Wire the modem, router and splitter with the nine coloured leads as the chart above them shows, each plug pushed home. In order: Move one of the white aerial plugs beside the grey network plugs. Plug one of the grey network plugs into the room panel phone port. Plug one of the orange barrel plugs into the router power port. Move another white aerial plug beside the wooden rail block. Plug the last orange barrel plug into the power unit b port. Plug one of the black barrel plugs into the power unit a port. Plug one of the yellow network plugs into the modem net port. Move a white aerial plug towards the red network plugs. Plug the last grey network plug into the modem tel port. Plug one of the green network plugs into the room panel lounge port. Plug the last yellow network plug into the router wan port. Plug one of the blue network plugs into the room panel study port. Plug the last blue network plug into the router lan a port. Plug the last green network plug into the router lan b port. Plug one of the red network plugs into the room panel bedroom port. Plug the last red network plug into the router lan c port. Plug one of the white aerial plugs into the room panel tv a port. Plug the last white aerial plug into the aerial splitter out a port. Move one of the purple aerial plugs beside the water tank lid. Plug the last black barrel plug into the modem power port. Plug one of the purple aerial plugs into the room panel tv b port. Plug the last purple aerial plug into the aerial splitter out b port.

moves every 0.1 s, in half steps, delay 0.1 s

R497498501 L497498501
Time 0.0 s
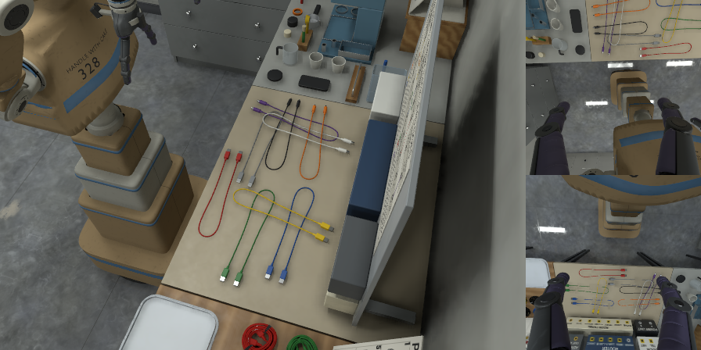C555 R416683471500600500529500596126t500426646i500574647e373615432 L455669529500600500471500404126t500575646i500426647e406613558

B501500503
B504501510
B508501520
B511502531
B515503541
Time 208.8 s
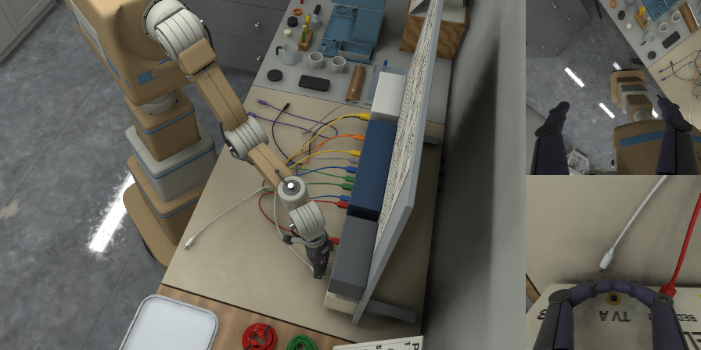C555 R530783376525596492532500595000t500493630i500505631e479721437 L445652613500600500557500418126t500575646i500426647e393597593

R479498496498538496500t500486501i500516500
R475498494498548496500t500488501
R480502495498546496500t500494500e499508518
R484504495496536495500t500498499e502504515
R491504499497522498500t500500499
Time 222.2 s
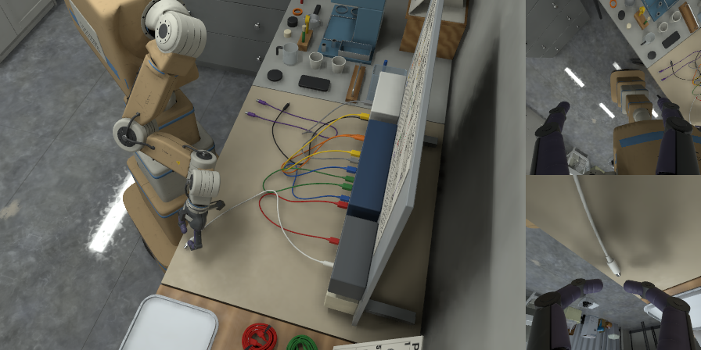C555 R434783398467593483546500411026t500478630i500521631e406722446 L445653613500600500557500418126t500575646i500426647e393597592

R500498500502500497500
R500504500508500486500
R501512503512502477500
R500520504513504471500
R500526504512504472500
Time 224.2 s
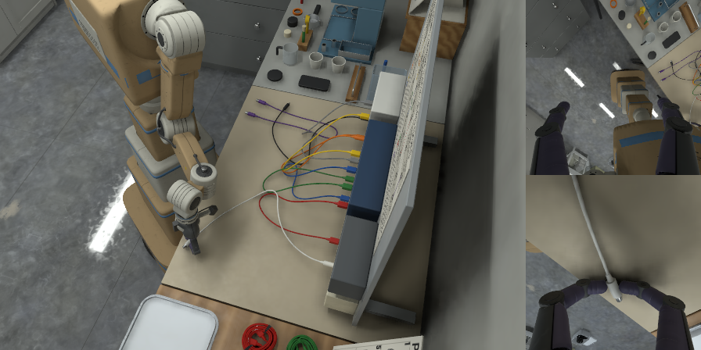C555 R435793399490599494545500411014t500484627i500515628e429734460 L444653613500600500557500418126t500575646i500426647e393597592

Rt500500501i500497500
Rt500506497i500487494
Rt500512493i500479487
Rt500513493i500480487
Rt500514494i500480489
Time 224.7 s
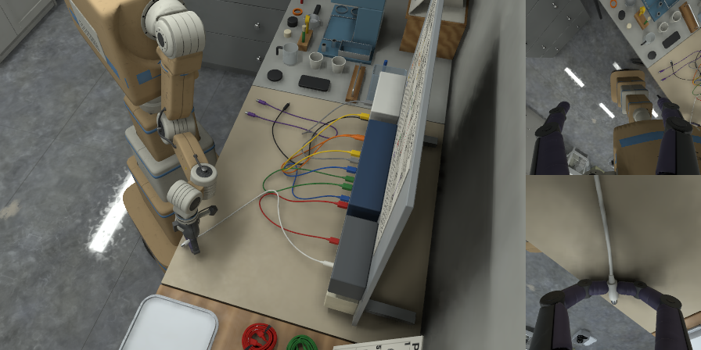C555 R435793399490599494545500411007t500487626i500511626e429734461 L444653613500600500557500418126t500575646i500426647e393597592

R500506500t500513495
hold
hold
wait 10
R500504500
R500492500
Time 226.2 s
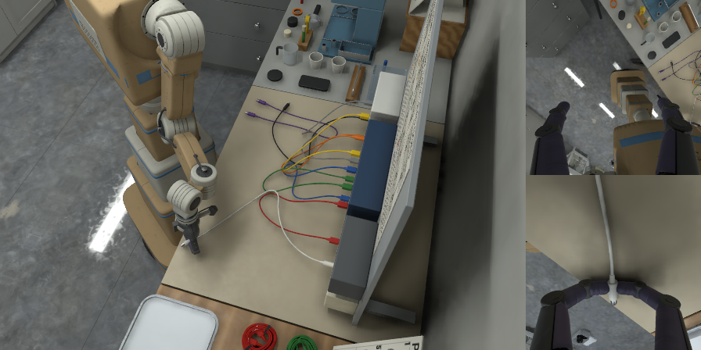C555 R435793399490599494545499411006t500488626i500511626e429734461 L444653613500600500557500418126t500575646i500426647e393597592

R500476500
R498468499t500513492i500479486
R497468501t500512493i500481488
R498468499i500482488e467486482
R497470501t500508496i500487493
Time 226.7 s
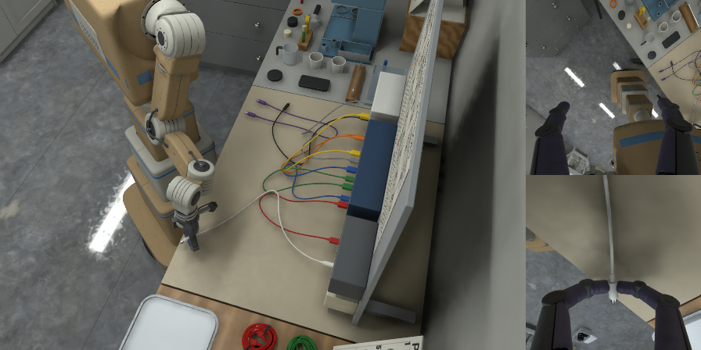C555 R435787399489599494545500411006t500488628i500511628e422732459 L445653613500600500557500418126t500575646i500426647e393597592

R497482501t500505498i500492496
hold
hold
Rt500508496i500489495
hold
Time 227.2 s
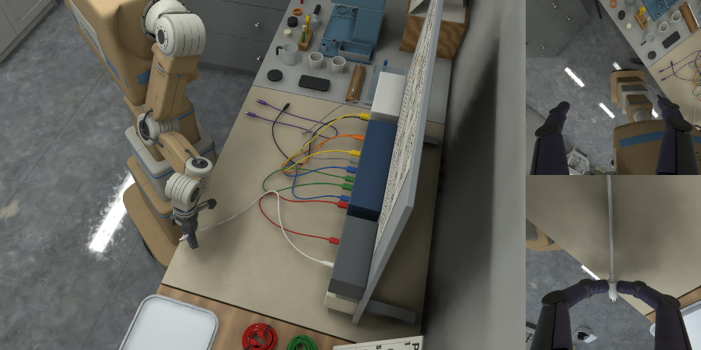C555 R435784399489599494545500411007t500487629i500511629e418731457 L445653613500600500557500418126t500575646i500426647e393597592

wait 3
R498498499
hold
hold
R497498501
R501494498499494502500
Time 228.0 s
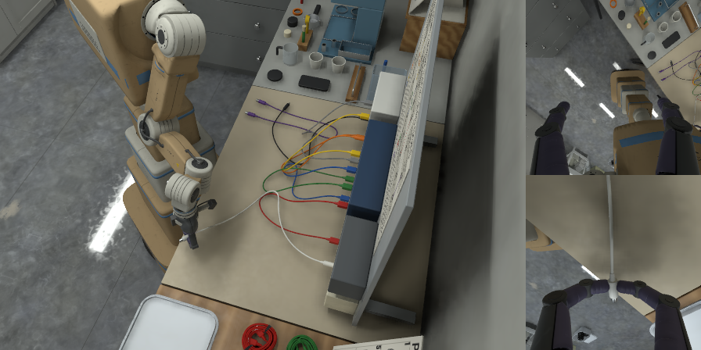C555 R435784399489599494545500411007t500487629i500511629e418731457 L445653613500600500557500418126t500575646i500426647e393597592

R510482492497482505500
R526474476494468510500
R550472456487460518500
R571476440482456522500t500510494i500486493
R579478436478456521500t500511493i500484491
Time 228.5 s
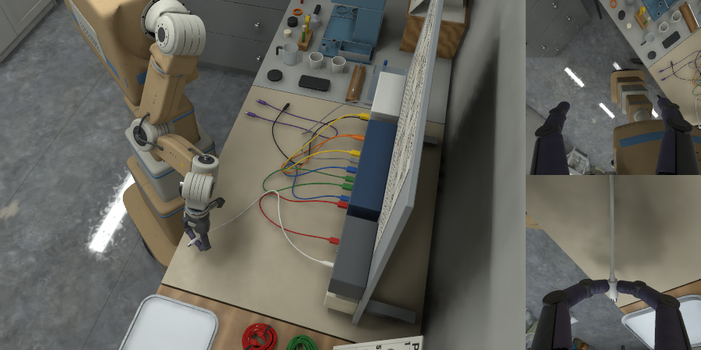C555 R443779391481597484566500425007t500487629i500511629e415728450 L444653613500600500557500418126t500575646i500426647e393597592

R579478436476458520500t500513492i500481489
R582476435473456517500t500514490i500479486
R583476433476456513500t500516489i500477484
R583476436479456508500i500476483
R584476434482456506500t500516489
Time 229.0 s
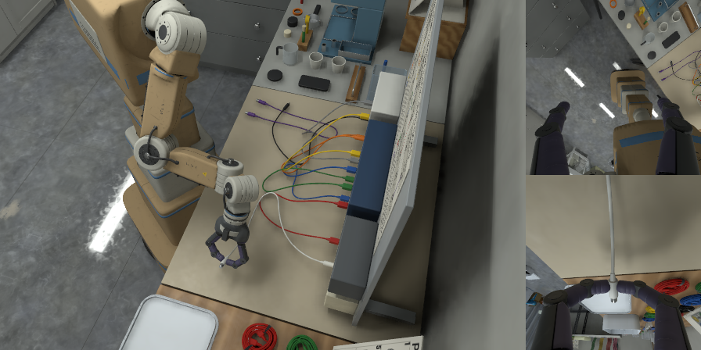C555 R465774373477586455590501456006t500489629i500511629e422723431 L445653613500600500557500418126t500575646i500426647e393597593

R590474433486456503500
R591472436493454500500
R589470442499452497500
R585468460507448497500
R577466486514444499500
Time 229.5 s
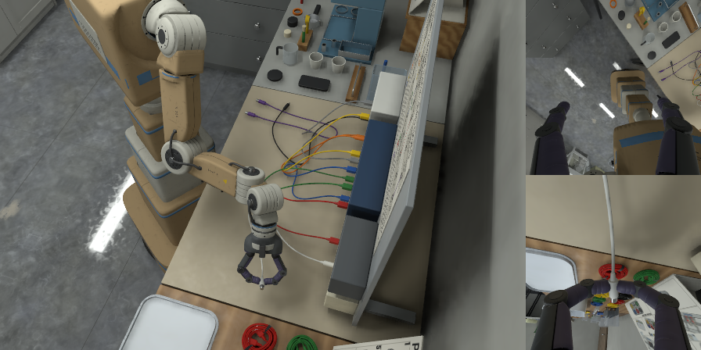C555 R490768356497583445600501497006t500489628i500511629e439726430 L445653613500600500557500418126t500575646i500426647e393597593

R568462508519442500500
R561462528521440504500t500514491i500478485
R552462541522438506500t500515489i500476482
R546462551523440509500
R543462559522440514500
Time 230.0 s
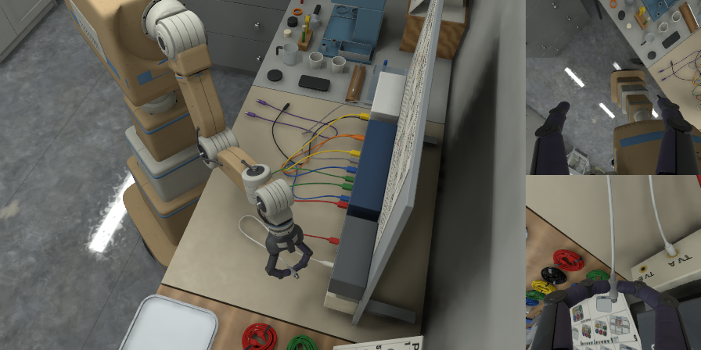C555 R508759363519592466587500550006t500489628i500511629e460727436 L445653613500600500557500418126t500575646i500426647e393597593

R540464562520442517500
R542466561519440519500
R545470558516440519500
R545478546513446517500
R545494525509456512500
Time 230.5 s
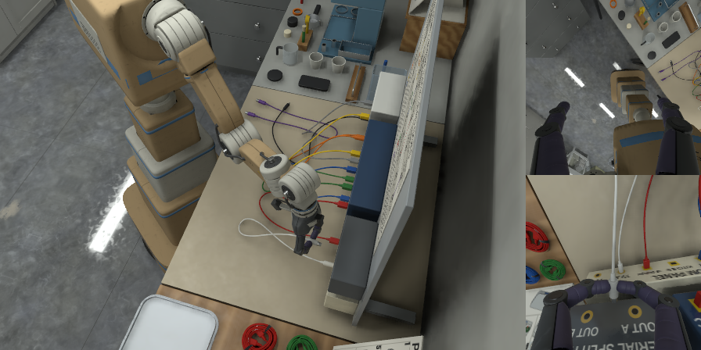C555 R521751379515599491547501588005t500489628i500511629e475721435 L445653613500600500557500418126t500575646i500426647e393597593

R536504510503472507500
R520504503502486501500t500514491i500478485
R505500499501494498500t500513491
Rt500510494i500483490
R497496501t500506496i500488494
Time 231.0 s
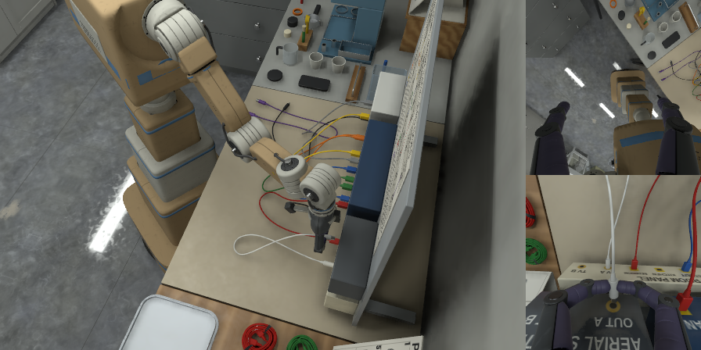C555 R527752381512599496530500595006t500489628i500511629e481716433 L445652613500600500557500418126t500575646i500426647e393597593

hold
hold
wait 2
R496494502
hold
R497496501
